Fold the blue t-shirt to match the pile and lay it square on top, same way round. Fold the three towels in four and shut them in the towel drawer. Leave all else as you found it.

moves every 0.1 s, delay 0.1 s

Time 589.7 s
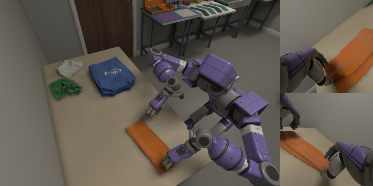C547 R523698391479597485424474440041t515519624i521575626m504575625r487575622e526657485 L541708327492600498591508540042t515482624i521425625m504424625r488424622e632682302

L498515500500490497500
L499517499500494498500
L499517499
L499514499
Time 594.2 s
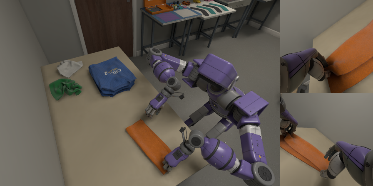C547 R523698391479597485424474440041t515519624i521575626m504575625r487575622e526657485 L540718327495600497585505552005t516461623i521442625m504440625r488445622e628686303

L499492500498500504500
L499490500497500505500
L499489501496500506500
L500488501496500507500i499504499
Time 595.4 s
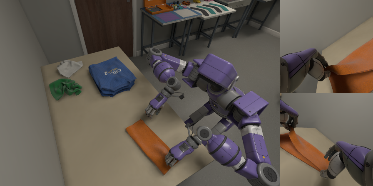C547 R523698391479597485424474440041t515519624i521575626m504575625r487575622e526657485 L540707327468593481579537548004t516461623i521442625m504441625r488445622e634686302

L501497501498500503500
L501499500499500502500
hold
hold
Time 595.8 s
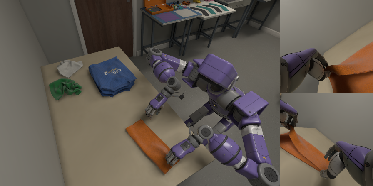C547 R523698391479597485424474440041t515519624i521575626m504575625r487575622e526657485 L540705328464591479578542547004t516461623i521442625m504441625r488445622e635686302

L501502501
L502504501
L503506502
L504506503i500504499
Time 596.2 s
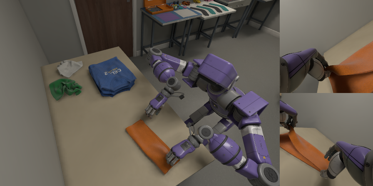C547 R523698391479597485424474440041t515519624i521575626m504575625r487575622e526657485 L540706328464591478577542547004t516461623i521442625m504441625r488445622e635687302

L504505503t500499500i500503499m500501500r500499500
L504504502t500504501i500499500m500498500r500494500e502498500
L504503502t499509501i500494500m500495500r500491500
L503502502t500507501i500496500m500497500r500494500
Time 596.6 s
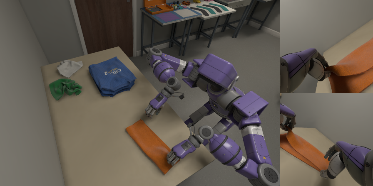C547 R523698391479597485424474440041t515519624i521575626m504575625r487575622e526657485 L542708329464591478577542547006t515462623i521441625m504441625r488444622e636687302

L503502502t500510501i500492500m500493500r500492500
L502501502t500504500i500497500m500497500r500497500
L502501502t500507500i500493500m500493500r500492500
L502501502t500502500i500498500m500498500r500497500
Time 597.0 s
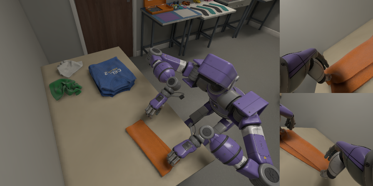C547 R523698391479597485424474440041t515519624i521575626m504575625r487575622e526657485 L543709330464591478577542547024t515473624i521434625m504434625r488434622e637687302

L503501502t500507500i500493500m500493500r500493500
L503501502t500503500i500498500m500497500r500498500
L503502502t500507500i500493500m500493500r500493500
L503502501t500502500i500498500m500498500r500498500
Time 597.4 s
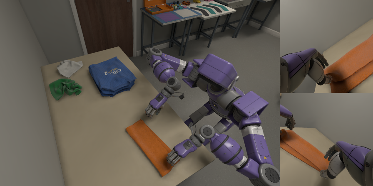C547 R523698391479597485424474440041t515519624i521575626m504575625r487575622e526657485 L544709331464591478577542547035t515478624i521428625m504428625r488428622e637687302

L503502501t500507500i500493500m500493500r500493500
L503502502t500502500i500498500m500498500r500498500
L503502502t500507500i500493500m500493500r500493500
L503502502t500502500i500498500m500498500r500498500
